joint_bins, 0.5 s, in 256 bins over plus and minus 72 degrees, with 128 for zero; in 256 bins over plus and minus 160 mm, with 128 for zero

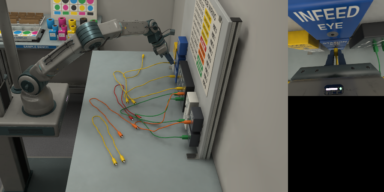R joints 16 45 60 82 -69 53 59, 725 184 145, 57 0 -82, 1 -100 0, 12. Torso joints 444. Base. Camera 494 -1257 968, 5 81 -59, 100 -3 4

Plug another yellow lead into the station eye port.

127 130 127 125 128 129 126 0 128 128 128 128
